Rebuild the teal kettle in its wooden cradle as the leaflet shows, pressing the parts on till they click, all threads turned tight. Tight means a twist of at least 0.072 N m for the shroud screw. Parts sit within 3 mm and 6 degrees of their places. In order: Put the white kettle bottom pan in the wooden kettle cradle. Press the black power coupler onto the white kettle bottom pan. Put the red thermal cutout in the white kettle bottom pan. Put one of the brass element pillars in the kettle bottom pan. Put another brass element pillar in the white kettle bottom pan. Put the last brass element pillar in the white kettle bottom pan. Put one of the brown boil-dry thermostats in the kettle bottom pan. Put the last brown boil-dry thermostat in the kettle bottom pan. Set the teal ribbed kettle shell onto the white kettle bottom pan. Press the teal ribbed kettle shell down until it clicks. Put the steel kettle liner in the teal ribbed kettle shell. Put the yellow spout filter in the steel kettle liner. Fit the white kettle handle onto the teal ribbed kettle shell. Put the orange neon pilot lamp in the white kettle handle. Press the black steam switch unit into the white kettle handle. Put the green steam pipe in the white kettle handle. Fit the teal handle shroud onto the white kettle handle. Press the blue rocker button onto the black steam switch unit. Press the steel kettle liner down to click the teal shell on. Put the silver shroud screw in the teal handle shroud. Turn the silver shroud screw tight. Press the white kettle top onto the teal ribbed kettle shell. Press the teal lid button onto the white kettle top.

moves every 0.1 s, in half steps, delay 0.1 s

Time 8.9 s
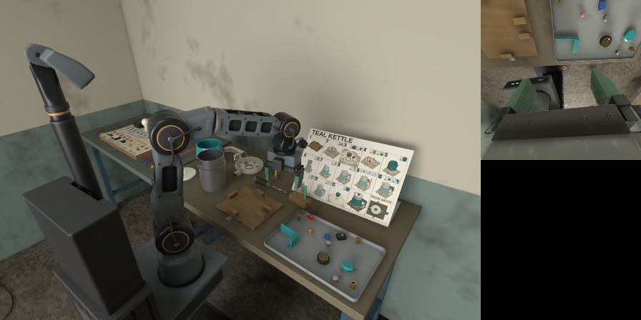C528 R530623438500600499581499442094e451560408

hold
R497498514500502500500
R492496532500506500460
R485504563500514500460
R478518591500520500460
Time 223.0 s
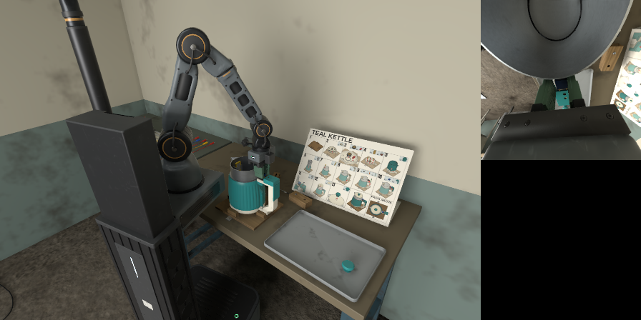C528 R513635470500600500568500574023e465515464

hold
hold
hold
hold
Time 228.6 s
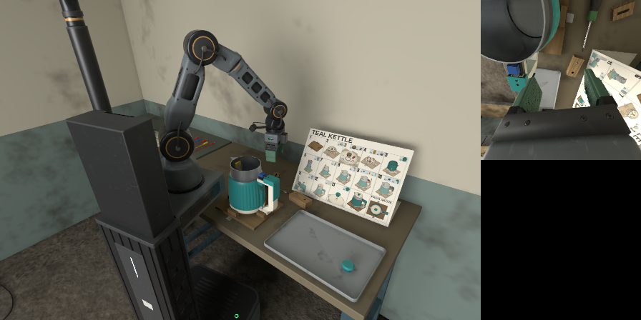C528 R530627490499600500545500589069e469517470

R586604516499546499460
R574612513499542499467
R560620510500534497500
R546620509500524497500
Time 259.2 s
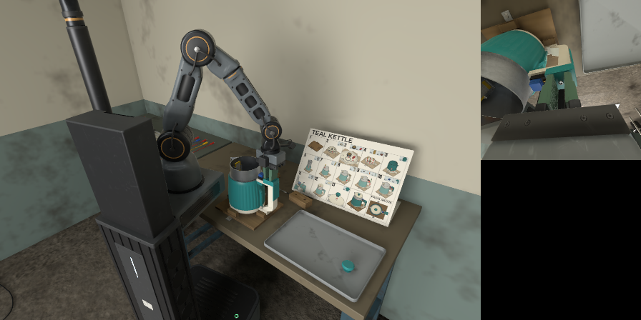C528 R521634463500600500577500437015e469517462

R500502500499384499500
R500500500499384499500
R499500501500384500500
R500500500500384500500
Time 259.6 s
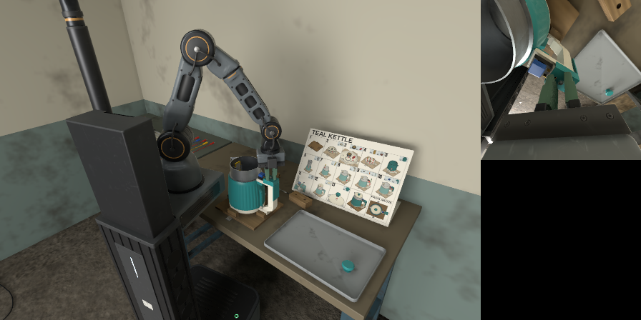C528 R521634463500600500599500516015e469517462

R500500500500384500500
R500500500499384499500
R500500500499390499493
R500500500500416500500
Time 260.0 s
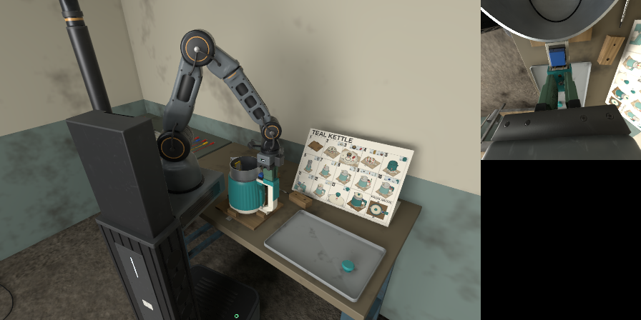C528 R521634463500600500553500585015e469517462

R500500500500446500500
R500500500500474500500
R500500500500490500500
R500500500500498500497
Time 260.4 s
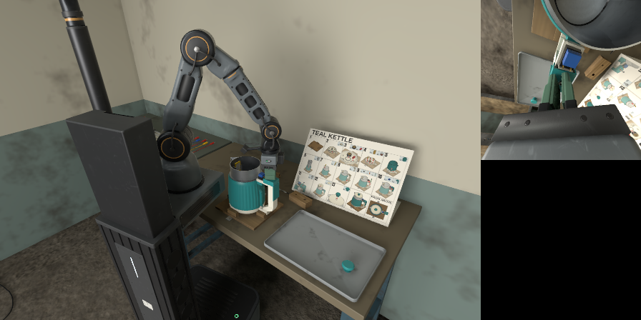C528 R521634463500600500521500598008e469517462

hold
hold
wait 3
R500500500500518500500
R500500500500540500500
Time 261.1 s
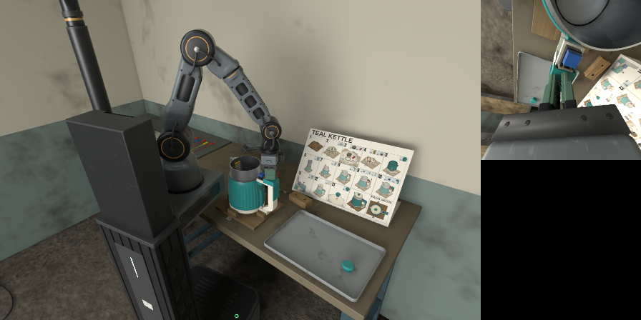C528 R521634463500600500522500598007e469517462

R500502500500570500500
R500502500500598500500
R500500500501612501500
R500500500501616501500
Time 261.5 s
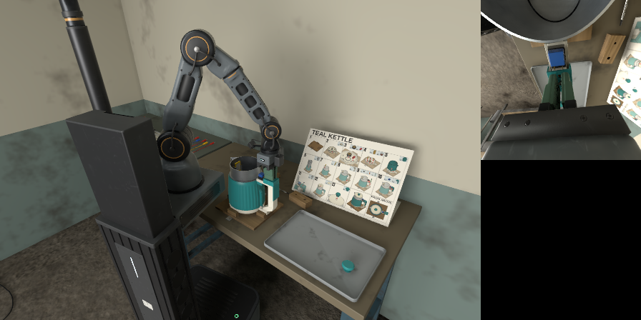C528 R521634463500600500571500570007e469517462

R500502500500616500500
R500502500500616500500
R500500500500616500500
R500500500500616500500
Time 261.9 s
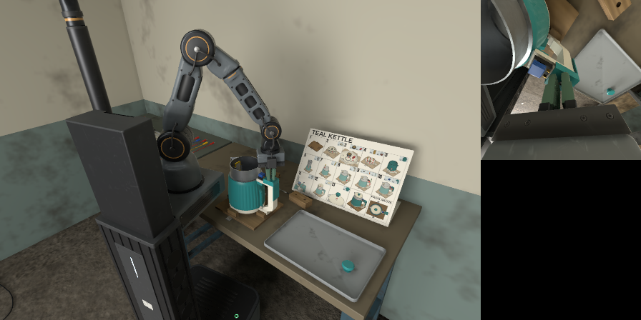C528 R521634463500600500600500493007e469517462

R500502500501616501500
R500502500501616501500
R500500500500616500500
R500502500500616500500
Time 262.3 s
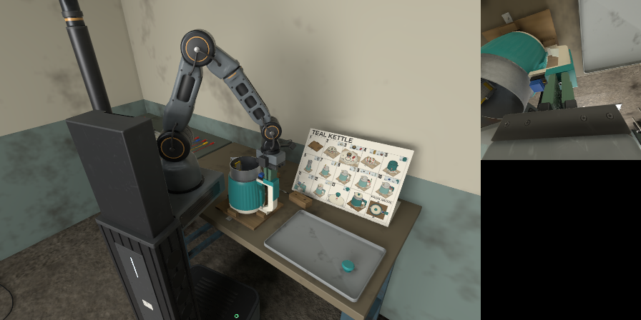C528 R521634463500600500561500420007e469517461

R500502500501614501500
R499500501501616501500
R499502501501616501500
R499502501500614500500
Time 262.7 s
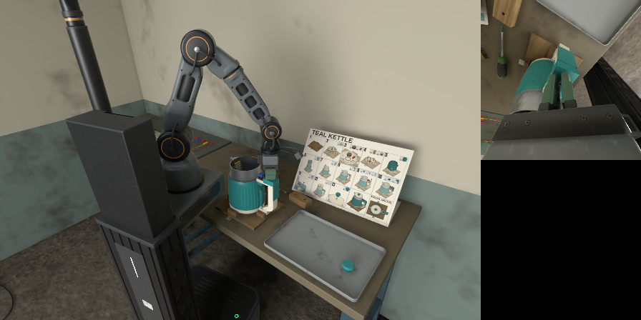C528 R521634463500600500481500402007e469517462

R499502501501616501500
R499502501501616501500
R499502501501616501500
R499500501500616500500
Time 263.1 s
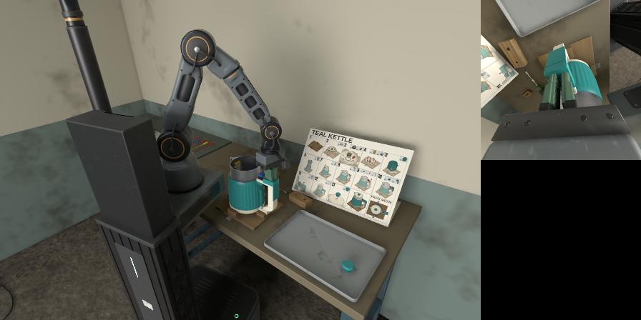C528 R521634463500600500414500449007e469517461

R499502501500616500500
R500502500501616501500
R500502500501616501500
R500500500501616501500
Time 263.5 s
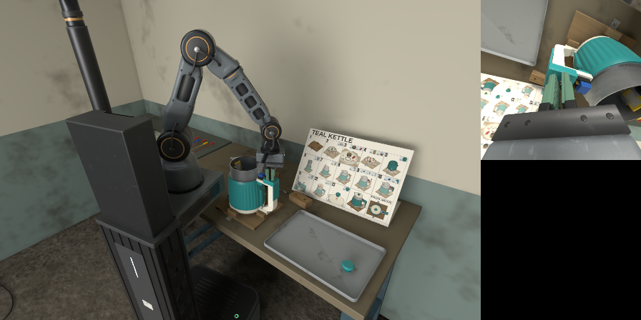C528 R521634463500600500405500531007e469517462

R500500500500616500500
R500500500500610500500
R501500501500584500500
R500500500500552500507
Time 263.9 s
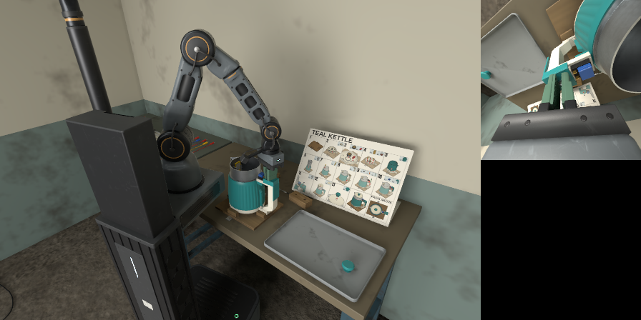C528 R521634463500600500457500590007e469517462

R500500500500510500500
R500500500500472500500
R500498500500432500500
R500498500500402500500
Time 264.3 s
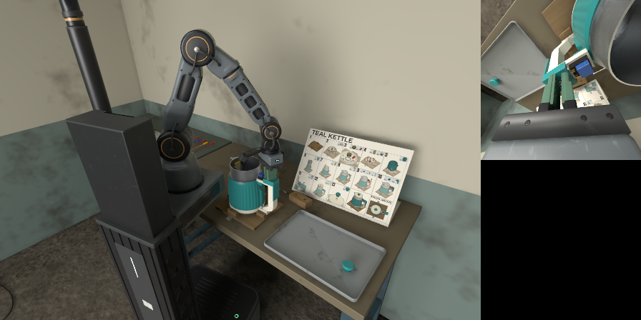C528 R521634463500600500455500589012e469517462

R500500500500386500500
R500500500500384500500
R500500500500384500500
R500500500500384500500
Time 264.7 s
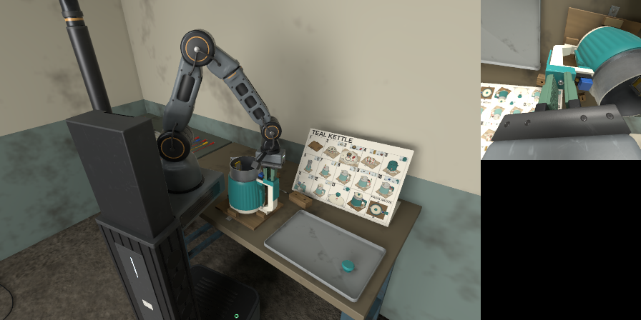C528 R521634463500600500404500529014e469517462

R500500500500384500500
R500500500500384500500
R500500500500384500500
R500500500500384500500
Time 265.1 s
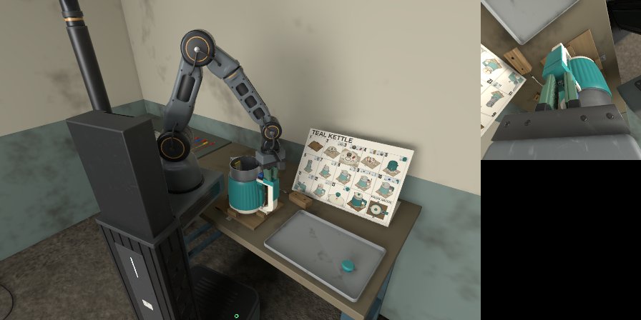C528 R520634463500600500415500447014e469517462

R501500501501384499500
R500500500501386499500
R500500500499384499500
R500500500499384499500
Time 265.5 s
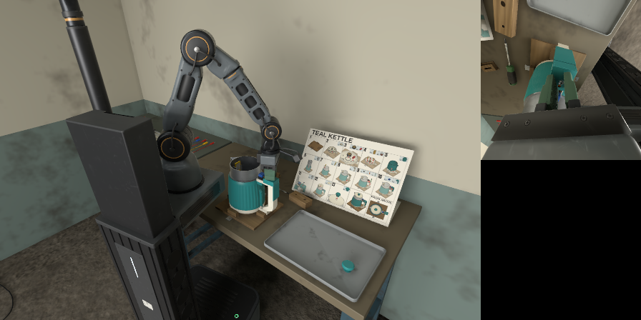C528 R521634463500600500483500401014e469517461

R500500500500384500500
R500500500500386500500
R500500500500384500500
R500500500500384500500
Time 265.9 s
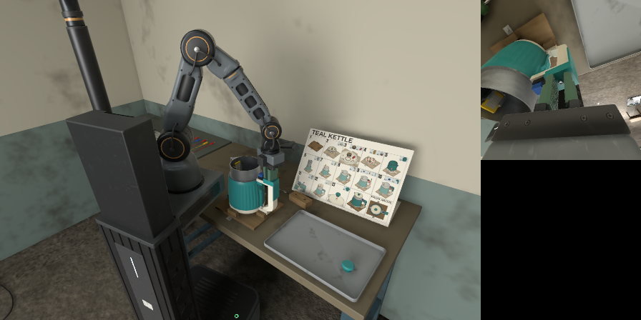C528 R521634463500600500562500422014e469517462

R500500500500384500500
R500500500499384499500
R500498500499384499500
R500498500500386500500
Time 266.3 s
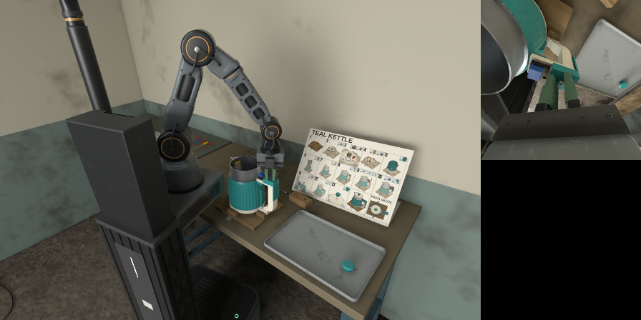C528 R521634463500600500600500496014e469517462

R500500500500386500500
R500502500500384500500
R500502500500384500500
R500500500500388500486
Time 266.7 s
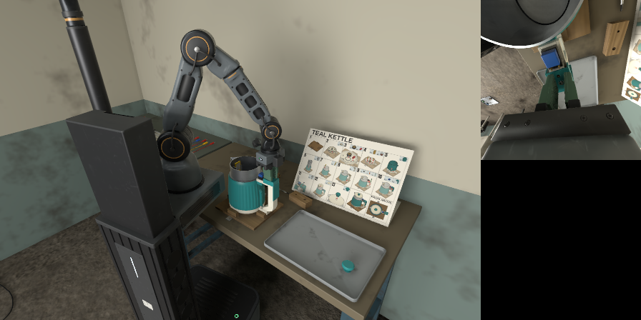C528 R521634463500600500570500572014e469517462

R500500500501416499500
R500500500501446499500
R500500500500472500500
hold
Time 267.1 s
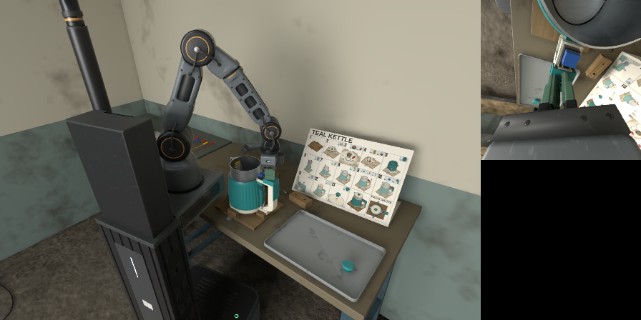C528 R521634463500600500522500597008e469517461

hold
hold
hold
hold
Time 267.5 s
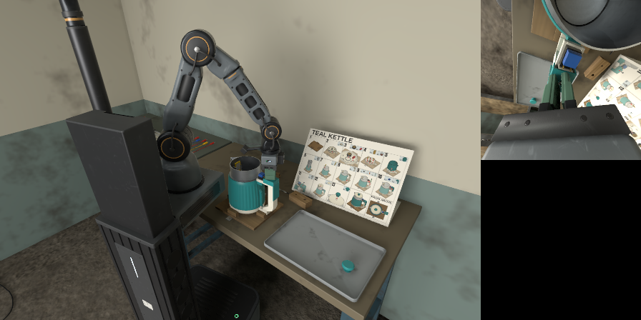C528 R521634463500600500521500598007e469517462

R500500500500518500500
R500500500500538500500
R500500500500570500500
R500500500500598500500
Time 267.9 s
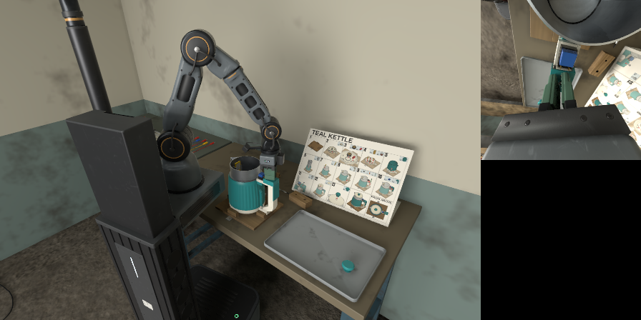C528 R521634463500600500539500592007e469517462

R500500500500612500500
R500500500500614500500
R500500500500614500500
R500500500501614501500
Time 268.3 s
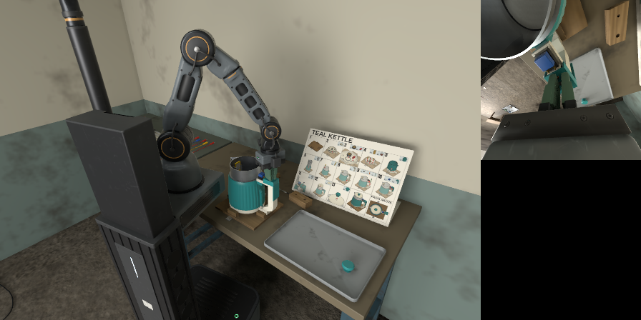C528 R521634464501600500597499525007e469517462

R500500500501614501500
R500500500501616501500
R500500500499616501500
R499500499500614503500
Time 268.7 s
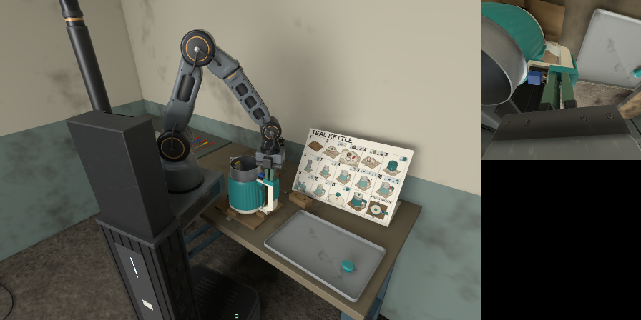C528 R521634463501600500589500454007e469517462

R499500499501614501500
R500500500500616500500
R500500500500614500500
R500500500500608500500
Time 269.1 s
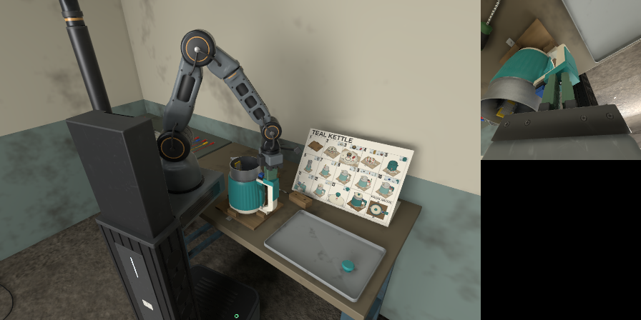C528 R521634463500600500525500403007e469517462

R499500501500584500500
R499500501500556500500
R499500501500528500500
hold
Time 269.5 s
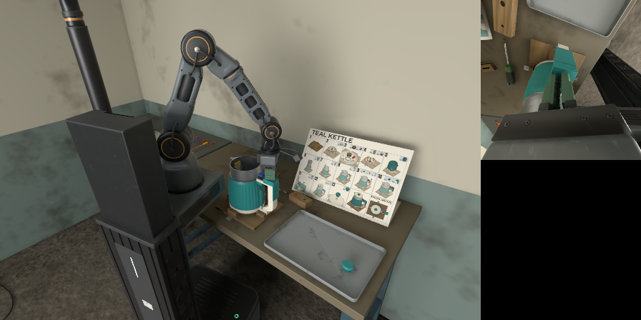C528 R521634463500600500471500404007e469517462

hold
R500500500501530501500
R500500500501562501500
R499500501500576500500
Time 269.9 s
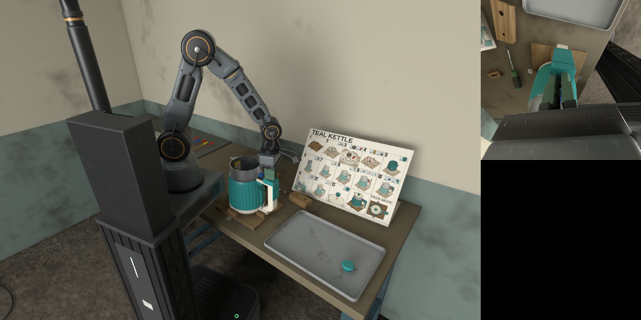C528 R521634463500600500456500410007e469517462

R499500501500578500500
R500500500500578500500
R500500500500576500500
R500500500500578500500
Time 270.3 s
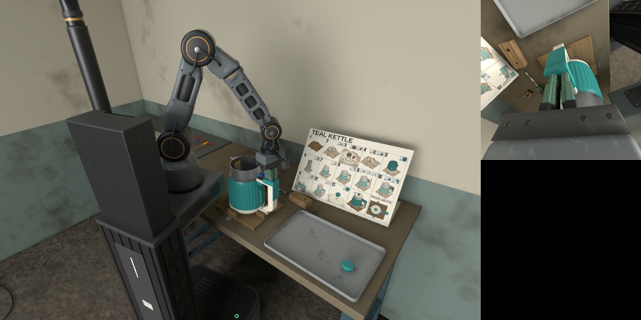C528 R521634463500600500415500448007e469517462

R501500501500574500500
R500500500500470500500
hold
hold
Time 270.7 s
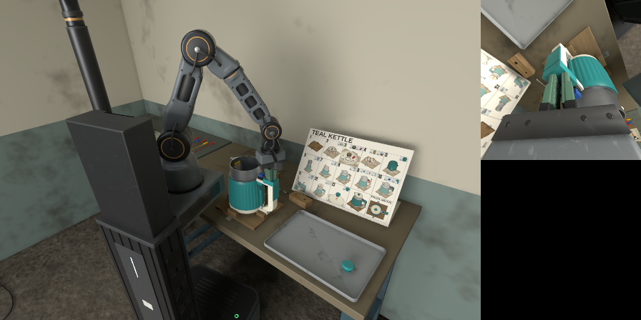C528 R521634463500600500410500456007e469517462

hold
hold
R500500500500532500500
R500500500500562500500
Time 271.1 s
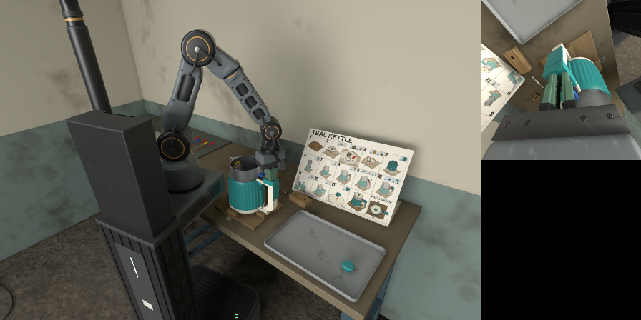C528 R521634463500600500408500462007e469517462

R500500500500576500500
R500500500500572500500
R500500500500548500500
hold
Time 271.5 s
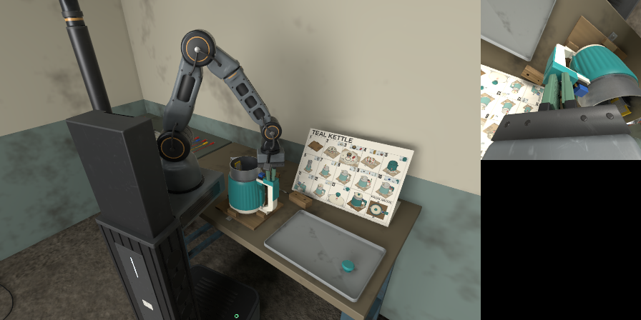C528 R521634463500600500400500505007e469517462

hold
hold
R500500500500528500500
R500500500500558500500
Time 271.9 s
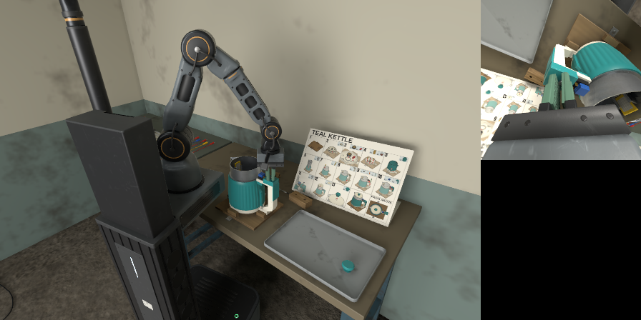C528 R521634463500600500401500516008e469517462

R500500500500572500500
R500500500500566500500
R500500500500542500500
R500500500500516500500
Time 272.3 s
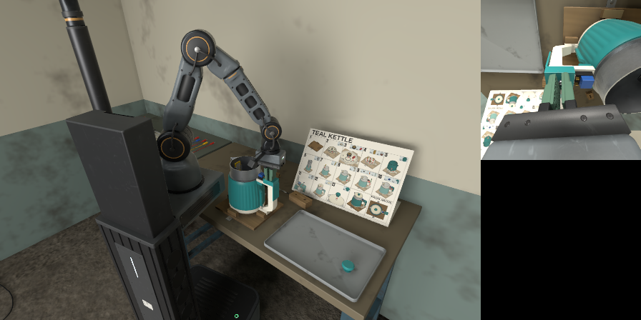C528 R520634463500600500416500555007e469517462

hold
hold
R500500500500500500510
R500500500500500500508
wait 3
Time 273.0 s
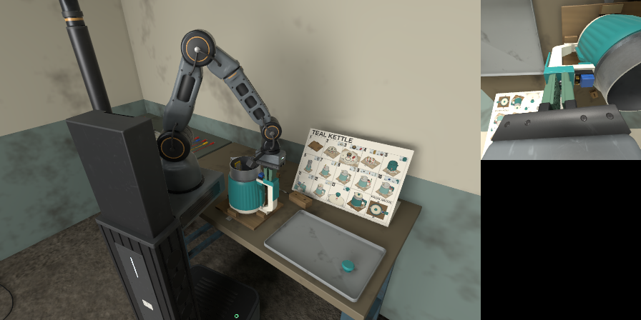C528 R520634463500600500418500557014e469517462

hold
hold
hold
R500502500500484500500
R500504500500470500500
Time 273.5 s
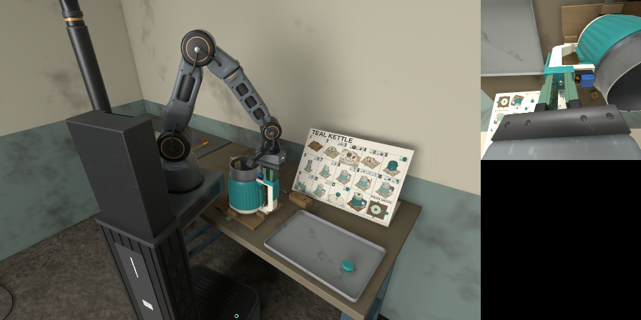C528 R520634463500600500418500557015e469517462

R500504500500476500500
hold
R500502500500498500500
hold
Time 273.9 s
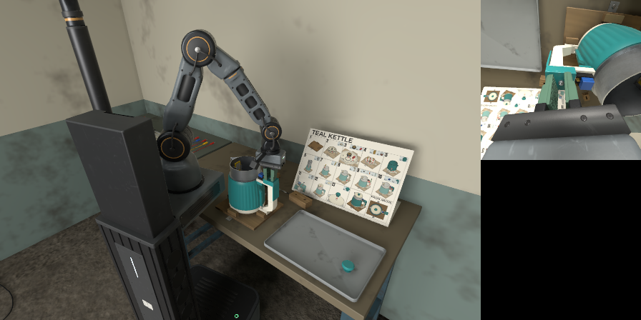C528 R521634463500600500411500545015e469517462

hold
hold
hold
R500500500500500500485
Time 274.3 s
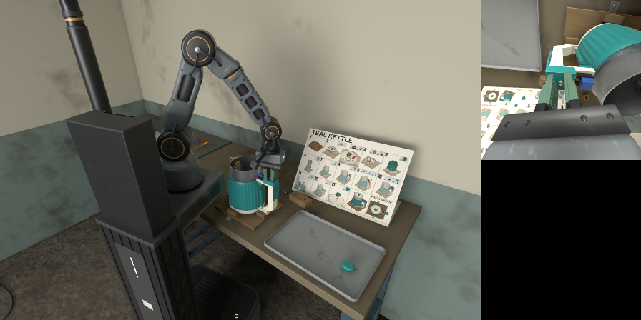C528 R521634463500600500410500544015e469517462

hold
hold
hold
hold
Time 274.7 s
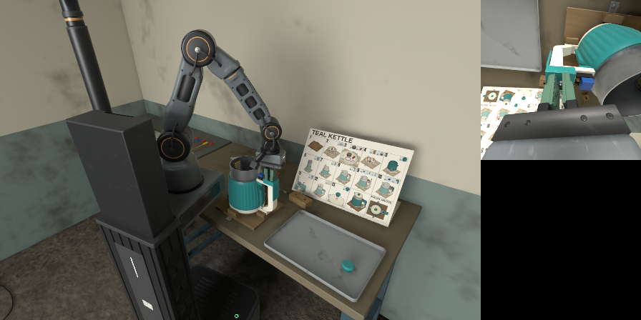C528 R521634463500600500410500544008e469517462

hold
hold
hold
hold
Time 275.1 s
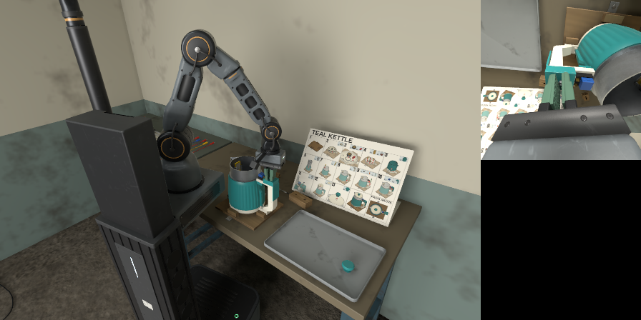C528 R521634463500600500410500544008e469517462

R500500500500522500500
R500500500500544500500
R500500500500554500500
R500500500500552500500
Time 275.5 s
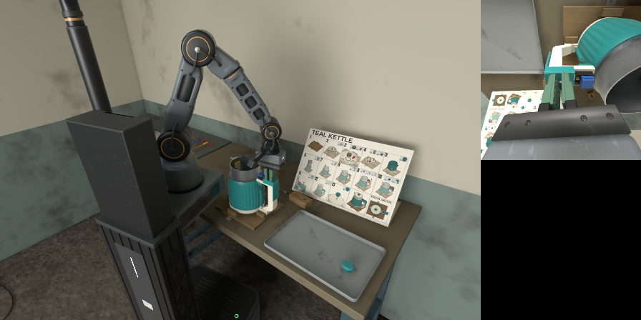C528 R520634463500600500418500557008e469517462

R500500500500534500500
hold
hold
hold
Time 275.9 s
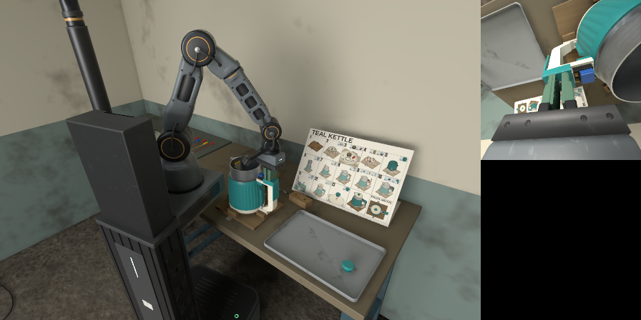C528 R520634463500600500435500576008e469517462

hold
R500500500500520500500
R500500500500538500500
R500500500500546500500
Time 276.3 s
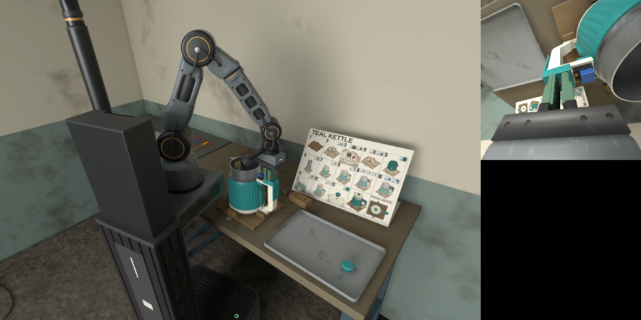C528 R520634463500600500439500579008e469517462

R500500500500544500500
R500500500500528500500
hold
R500500500500502500500
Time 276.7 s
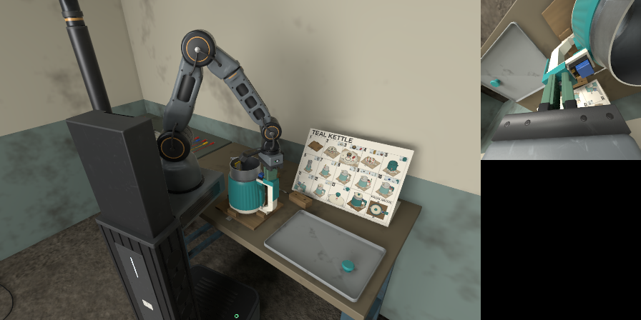C528 R520634463500600500463500593008e469517462

hold
hold
hold
hold
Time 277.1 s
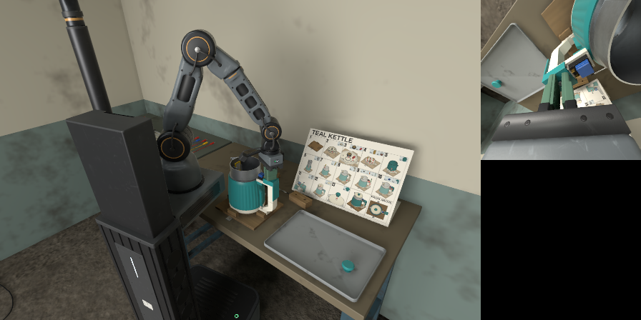C528 R520634463500600500464500593008e469517462

hold
hold
R500498500
R500498500500500500510
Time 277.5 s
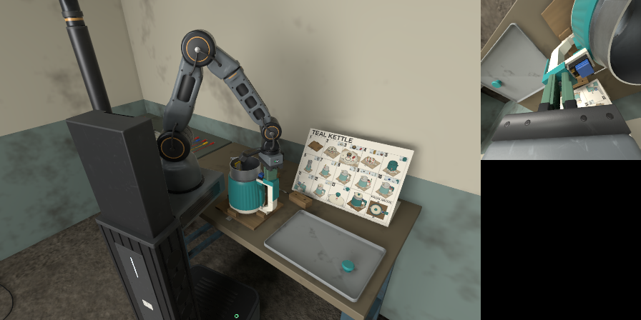C528 R520634463500600500464500593008e469517462

R500498500500500500506
hold
hold
hold
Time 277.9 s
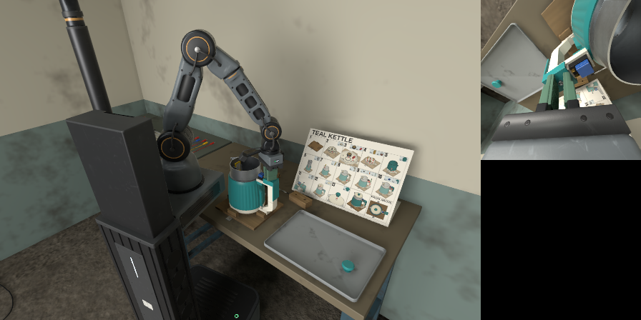C528 R520634463500600500464500593014e469517462

hold
hold
R500490500
R500478500
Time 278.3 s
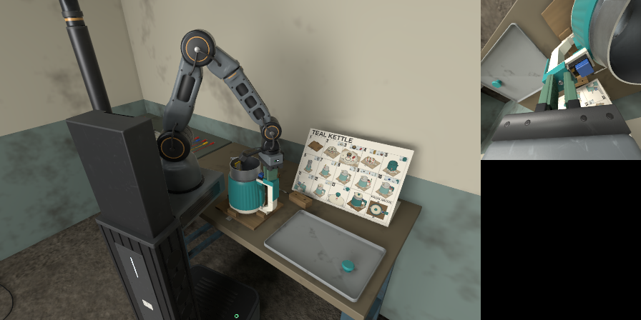C528 R520634463500600500464500593014e469517462

R500470500
R500466503
R489470518500498500500
R474474537500490500512
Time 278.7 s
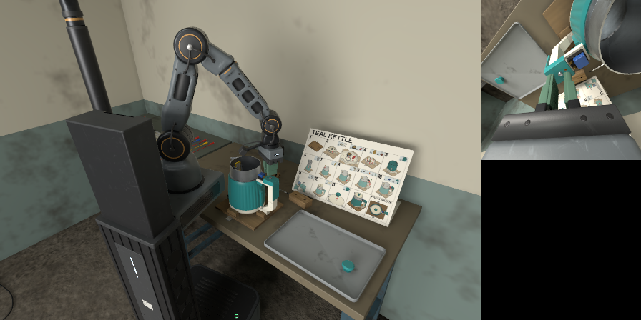C528 R520627464500600500464500593014e464515461

R454472565500472500500
R436470587500452500500
R423476596500432500500
R416486594501418501500
